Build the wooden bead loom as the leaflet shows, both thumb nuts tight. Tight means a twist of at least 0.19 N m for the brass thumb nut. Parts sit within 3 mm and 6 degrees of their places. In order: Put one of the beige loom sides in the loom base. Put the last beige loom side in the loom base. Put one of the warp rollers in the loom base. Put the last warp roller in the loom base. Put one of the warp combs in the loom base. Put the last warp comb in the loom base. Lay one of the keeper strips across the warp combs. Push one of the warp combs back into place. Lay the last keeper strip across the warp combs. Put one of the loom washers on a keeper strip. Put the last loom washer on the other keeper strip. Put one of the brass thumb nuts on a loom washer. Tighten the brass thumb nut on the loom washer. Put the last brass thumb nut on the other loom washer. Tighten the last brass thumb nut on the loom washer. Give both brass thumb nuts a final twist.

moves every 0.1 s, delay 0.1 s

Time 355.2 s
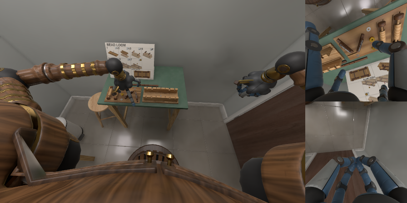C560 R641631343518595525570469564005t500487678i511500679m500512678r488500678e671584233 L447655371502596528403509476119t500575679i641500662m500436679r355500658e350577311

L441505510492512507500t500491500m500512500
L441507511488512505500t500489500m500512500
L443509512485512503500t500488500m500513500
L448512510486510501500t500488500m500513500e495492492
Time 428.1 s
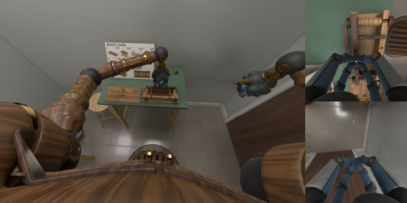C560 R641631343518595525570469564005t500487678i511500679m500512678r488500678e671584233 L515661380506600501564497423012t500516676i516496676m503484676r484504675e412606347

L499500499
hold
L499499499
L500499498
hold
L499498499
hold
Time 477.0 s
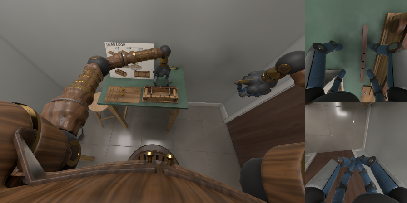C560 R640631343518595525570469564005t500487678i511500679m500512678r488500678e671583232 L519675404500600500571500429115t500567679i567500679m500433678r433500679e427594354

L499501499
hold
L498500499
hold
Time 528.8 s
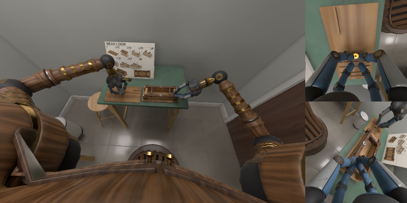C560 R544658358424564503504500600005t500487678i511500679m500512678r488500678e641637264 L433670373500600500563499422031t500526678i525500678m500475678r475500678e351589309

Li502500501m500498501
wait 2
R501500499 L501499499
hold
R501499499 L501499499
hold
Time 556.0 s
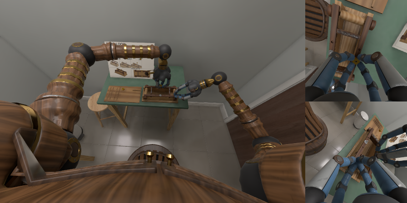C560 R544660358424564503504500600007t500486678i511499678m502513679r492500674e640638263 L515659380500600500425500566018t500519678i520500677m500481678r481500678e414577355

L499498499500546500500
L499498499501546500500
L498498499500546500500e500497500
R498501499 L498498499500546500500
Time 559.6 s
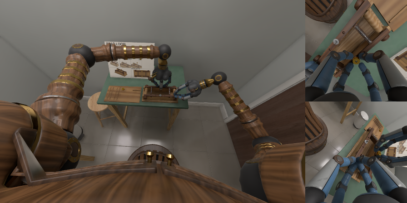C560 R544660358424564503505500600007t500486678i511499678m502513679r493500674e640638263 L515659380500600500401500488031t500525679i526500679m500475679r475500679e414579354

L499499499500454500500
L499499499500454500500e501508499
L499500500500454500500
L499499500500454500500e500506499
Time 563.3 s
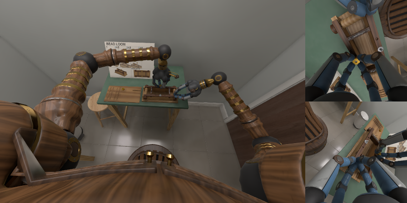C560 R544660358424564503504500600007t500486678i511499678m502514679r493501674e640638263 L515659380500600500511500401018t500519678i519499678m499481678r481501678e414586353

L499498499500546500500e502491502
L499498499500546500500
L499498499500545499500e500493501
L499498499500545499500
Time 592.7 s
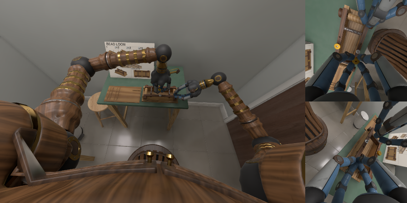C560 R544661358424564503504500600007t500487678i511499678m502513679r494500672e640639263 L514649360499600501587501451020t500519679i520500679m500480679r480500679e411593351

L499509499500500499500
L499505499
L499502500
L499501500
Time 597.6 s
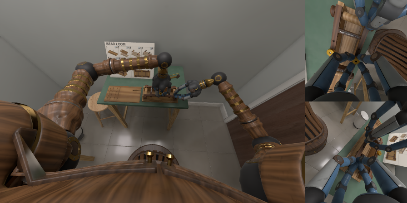C560 R544661358424564504505500600007t500486678i511499678m501513679r494500672e640638263 L514658359500600499587500451020t500519679i520500679m499480679r480500679e411598349

hold
L499499499
Lt500491495m501512494r511499494
R498502499 L498500500
hold
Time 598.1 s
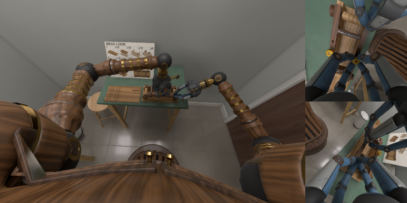C560 R544661358424564503504500600007t500487678i511499678m501513679r494500672e640638263 L514658359500600500587500451020t500519679i520500679m500480679r480500679e411599349

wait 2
L498500500500521499500
L498500500500542499500t500487492i483500490m501518490r517499490e498488503
L498500500500547500500t500483490i478501487m501523487r522498487
L498499500500547500500r522498487e500486504
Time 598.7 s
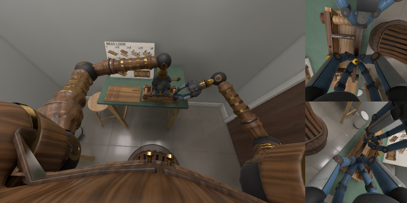C560 R544661358424564504504500600007t500487678i511499678m501513679r494500672e640638263 L514658359500600499561499421019t500519679i519500678m499480678r480500678e410595350

L498499500500547500500
L498499500501547499500e499486503
L498499500500547499500
L498499500500547500500
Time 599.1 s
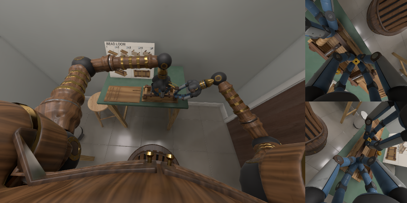C560 R544661358424564503504500600007t500486678i511499678m501513679r494500672e640638263 L513658359500600500494500400018t500519678i519500678m500481678r481500678e409589351

L499499500500547500500e501488503
L499499500500547500500
L499499500500546499500e500489502
L499499500500546499500
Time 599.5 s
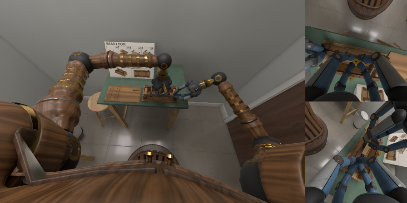C560 R544661358424564503504500600007t500486678i511499678m501513679r494500672e640638263 L514658359500600499430499429018t500519678i519500678m500481679r481500678e409585352

L499500500501546500500e501490502
L499500500501546500500
L499499499500547500500e501490502
L499499500500547500500
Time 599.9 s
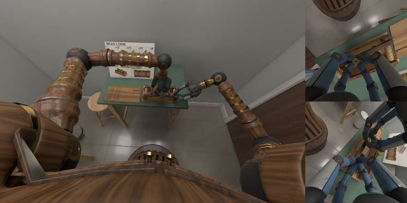C560 R544661358424564503504500600007t500486678i511499678m501513679r494500672e640639263 L514659359500600500400500492018t500519678i519500678m500480679r481500678e410580353

L499500500500546499500
L499500499500546499500e501492501
L499500499500546500500i479502487m502523486
L499500499500546500500
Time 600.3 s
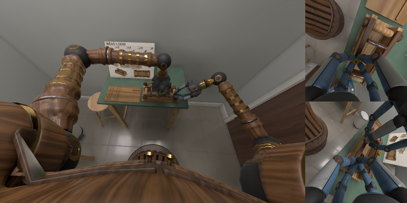C560 R544661358424564503504500600007t500486678i511499678m501513679r494500672e640639263 L514659359500600499420500560018t500518678i519500678m500480679r481500678e410577354

L499499499500546499500e501493501
L499500499501546499500
L499500499501546500500
L499500499500546500500e502494501
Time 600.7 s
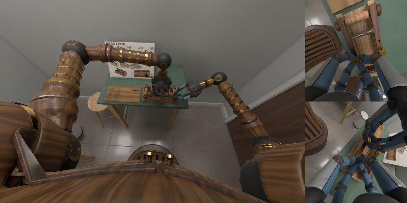C560 R544660358424564503505500600007t500486678i511499678m501513679r494500672e640638263 L514658359500600500479500598018t500519678i519500678m500480679r481500678e410574354

R498503499 L499500499500546500500
L499500499500546499500e502493501
R498502499 L499500499500546499500
L499500499500546500500
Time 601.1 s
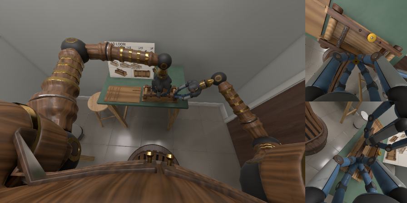C560 R544660358424564504505500600007t500487678i511499678m502513679r494500671e640638263 L514657359500600499548500588018t500519678i519500678m500480678r481500678e411569354

L498500499500546500500e500497500
L498500499500546499500
L498500499500539499500e500497500
L498500499500521500500
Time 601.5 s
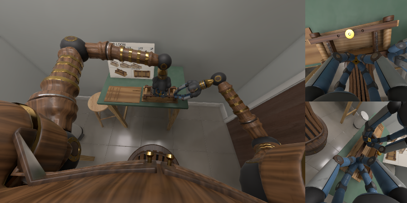C560 R544662358424564503504500600007t500486678i511499678m501513679r494500672e640639263 L514659359500600499593500537018t500519678i519500678m500481678r481500678e411570354

hold
hold
L498500499500497500500t500486492i482501490m501520489r518498490
L499500499500495500500t500494497i492500496m500508496r508499496
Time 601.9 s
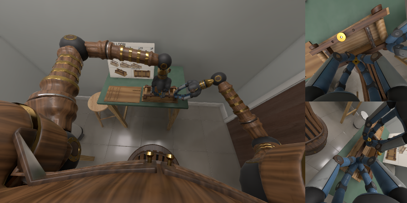C560 R544661358424564503504500600007t500486678i511499678m501513679r494500672e640639263 L514659359500600499596500526018t500519678i519500678m500481678r481500678e411569354

L499500500500492500500t500501500i500499500m500499500r499500500
L498500500500489500500t500501500i501500500
L498500499500480500500t500502500i501500500m500499500r499500500e501502500
L499500499500470500500t500502499i502500499m500498499r499500499
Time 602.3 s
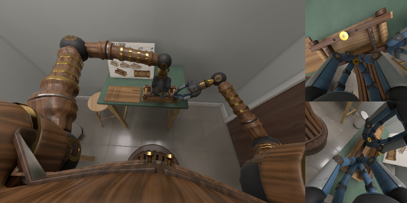C560 R544661358424564503504500600007t500486678i511499678m501513679r494500672e640639263 L513659359500600499592500540023t500521679i521501679m500479679r479499679e411569354

L499500499500462500500t500503499i504500499m500496499r497500499
L499500499500456500500m500497500e501504500
L499499499500454500500i502500500
L500499499500454500500i501500501r499501501
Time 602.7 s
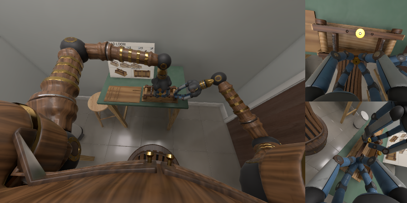C560 R544660358424564504505500600007t500486678i511499678m502513679r494500672e640638263 L513658359500600499552500586029t500524678i524501678m500476678r476499678e410571354

L500499500500454501500t500501501r499501501e501507500
L499499500500455501500i501499501
L499500499500455500500m500499500e499507499
L499500499500454500500
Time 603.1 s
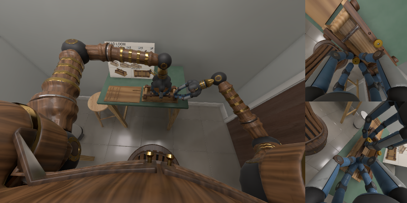C560 R544661358424564503504500600007t500486678i511499678m501513679r494500672e640638263 L513659359500600499484501599030t500525679i525500679m500475679r475500679e410574354

L499499499500454501500e501506500
L499500499500454501500
L499500500500454500500e499508499
L499499500500454500500
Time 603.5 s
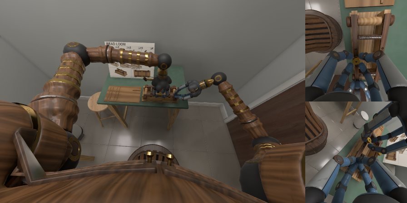C560 R544661358424564503504500600007t500486678i511499678m501513679r494500672e640638263 L513659359500600499423500564031t500525679i526500679m500474679r475500679e410577353

L499499499500454500500e500508499
L499500499500454500500
L499500499500454500500e501508499
L499500499500454500500
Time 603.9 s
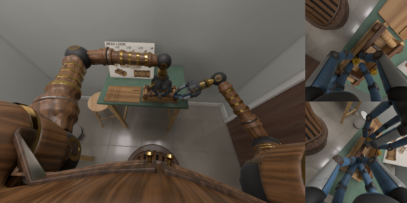C560 R544661358424564503504500600007t500486678i511499678m501513679r494500672e640639263 L514659359500600500400500498031t500525679i526500679m500474679r475500679e409581353

L499499499500454500500
L499499500500454500500e502509499
L499500499499455500500
L499500499499455500500
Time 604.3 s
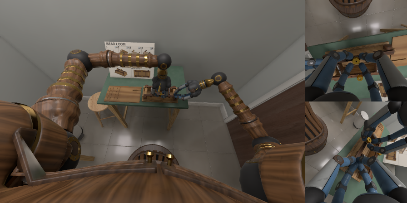C560 R544661358424564504505500600007t500486678i511499678m501513679r494500672e640638263 L514658359500600500426500433031t500525679i526500679m500474679r475500679e409585352

L499499500500454501500e500511498
L499499499500454501500
L499500499500454500500e501510498
L499500499500453500500
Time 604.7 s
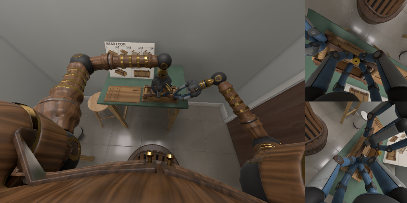C560 R544661358424564503504500600007t500486678i511499678m501513679r494500672e640639263 L514659359500600499487499401031t500525679i526500679m500474679r475500679e410590351

L499499499500452500500
L499500499500452500500e502512497
L499500500500452501500
L499499500500452501500
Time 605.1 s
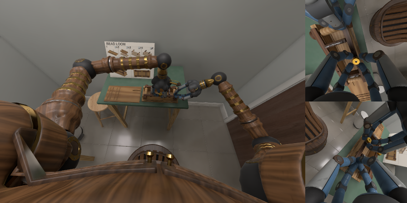C560 R544661358424564503504500600007t500486678i511499678m501513679r494500672e640638263 L513659359500600499557499418031t500525679i526500679m500474679r475500679e410596350

L499500499500452500500e502515496
L499500499501462500500
L499500499501481500500
hold
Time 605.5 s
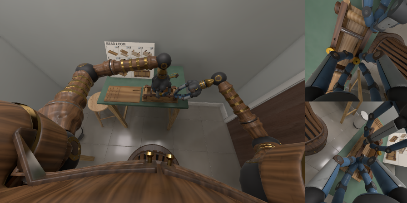C560 R544661358424564503505500600007t500486678i511499678m501513679r494500672e640638263 L514659359500600499594500467031t500525679i526500679m500474679r475500679e411601348

L499499499
hold
Lt500495500i495500500m500504500r505500500
Lm500510500
Lt500494500i494500500m500505500r505500500
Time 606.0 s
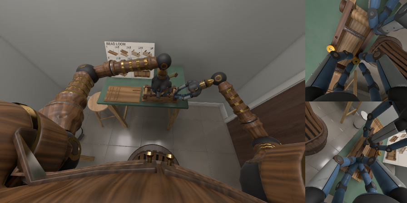C560 R544661358424564503504500600007t500486678i511499678m501513679r494500672e640638263 L514659359500600500595500468029t500524679i525500679m500475679r476500679e410601348

Li494500500m500505500r506500500
Lt500497498i496500498m500505498r504500498
Lt500491495i488500493m500514493r513500493
Lt500485491i480500487m500522487r520500487
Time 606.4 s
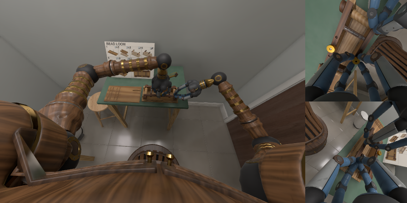C560 R544661358424564503504500600007t500486678i511499678m501513679r494500672e640638263 L514658359500600500595500468021t500521679i520500680m500480680r480500680e410601348

Lt500484491i477500486m500524485r523500486
L499499499500509500500t500484491i478500487
L499499499500529500500e500490503
L499499500500543500500
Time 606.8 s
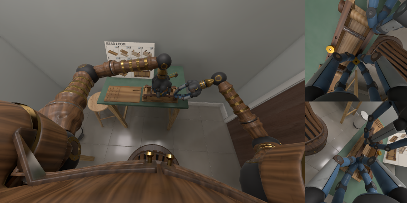C560 R544661358424564503504500600007t500486678i511499678m501513679r494500672e640638263 L514659359500600500593500463018t500519679i519500678m500481679r481500679e410601348

L499499499500547500500e498486504
L499499499500548499500
L499499499500548499500e499484504
L499499499500548500500
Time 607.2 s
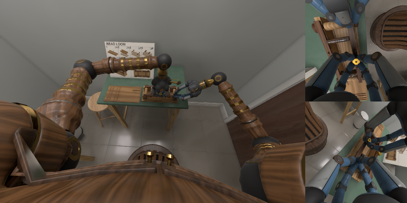C560 R544661358424564503504500600007t500486678i511499678m501513679r494500672e640639263 L514659359500600500539500408018t500519679i519500678m500481679r481500678e410593351

L499499499500548500500
L499499500500547499500e499489502
L499499499500547499500
L498499499500548500500
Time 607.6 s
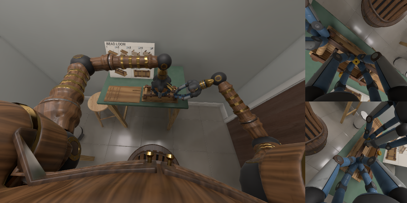C560 R544661358424564503504500600007t500486678i511499678m501513679r494500672e640639263 L514659359500600500467500406018t500519679i519500678m500481679r481501679e409588352

L499499499500548500500e501488503
L499499500500548500500
L498498499500548500500e501489502
L499499499500547499500
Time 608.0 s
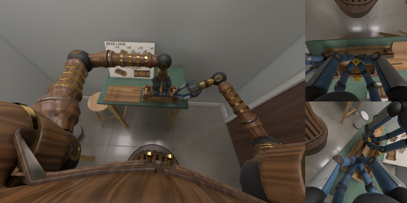C560 R544661358424564503504500600007t500486678i511499678m501513679r494500672e640638263 L514659359500600500412500453018t500519679i519500678m500481679r481500678e410582353

L499499500500547499500e500492501
L498498500500547500500
L499499499500546500500e502491502
L499499499500546499500
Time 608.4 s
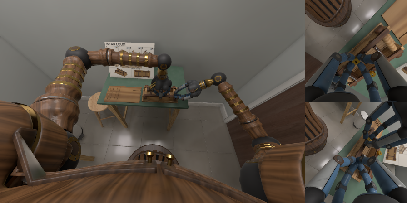C560 R544661358424564503504500600007t500486678i511499678m502513679r494500672e640639263 L514659359500600499403500523018t500519679i519499678m500481679r481500678e410579353

L499499500500546499500e500493501
L499499500501546500500i479501487r522499486
L499499499501545500500e501493501
L499499499500545499500
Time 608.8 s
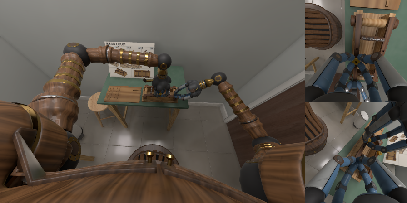C560 R544661358424564503504500600007t500486678i511499678m501513679r494500672e640639263 L514659359500600500435500576018t500519679i519500678m500481679r481500678e410576354

L499499500500546499500e501492501
L499498500500546500500
L499498499500546500500
L499499500500545499500e500495500
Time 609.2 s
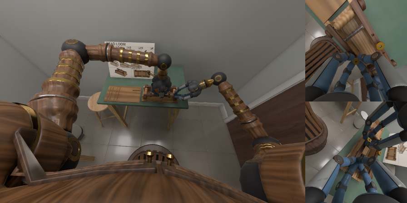C560 R544661358424564503504500600007t500486678i511499678m501513679r494500672e640638263 L514659359500600499508501600018t500519679i519500678m500481679r481500678e411573354

L499499500501545499500
L499499499501546499500
L499498499500546500500e500494501
R498502499 L499499499500546500500
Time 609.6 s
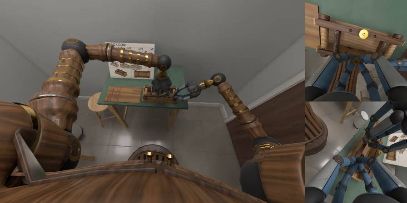C560 R544662358424564503504500600007t500486678i511499678m501513679r494500672e640639263 L514660359500600500571500571018t500519679i519500678m500481679r481500678e411571354

L499499499500543500500e502494501
L499498499500528499500
hold
hold
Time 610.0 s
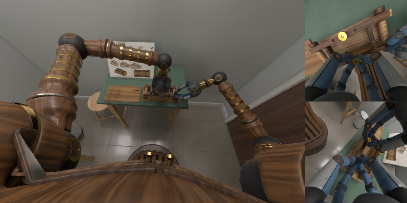C560 R544660358424564503505500600007t500486678i511499678m502513679r494500672e640638263 L513658359500600500596500526018t500519679i519500678m501481679r481500678e411567354

hold
L499499499500500500500
Lt500488493i483500490m499519489r518500490
L499498499500498500500t500495498i493500497m500508497r507500497
L499498499500495500500t500501500i501500500m500499500r499500500
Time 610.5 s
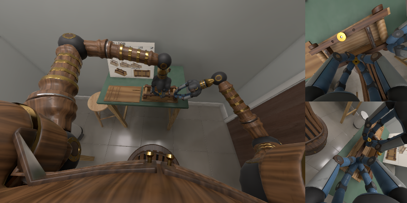C560 R544660358424564503505500600007t500486678i511499678m502513679r494500672e640638263 L513658359500600500596500528019t500520679i520500678m501481679r481500679e411567354

L499499499500493500500t500501500
L499499499500490500500t500501499i501500499m500499499r499500499
L499499500500481500500t500502499i502500499m499498499r498500499
L499500500500472500500t500504500i503500500m499496500r496500500
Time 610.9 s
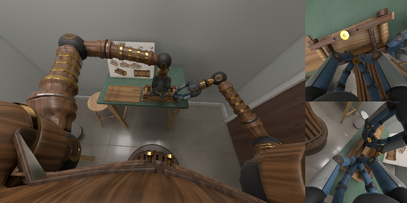C560 R544660358424564504505500600007t500486678i511499678m502513679r494500672e640638263 L513658359500600500589500545024t500522678i522500678m501478679r478500678e411568354

L499500499500463500500t500503500m499496500r496500500e502504500
L499499499500457500500m500497500r498500500
L499499499500455500500r499500500e501504500
L499500499500454500500i501500500
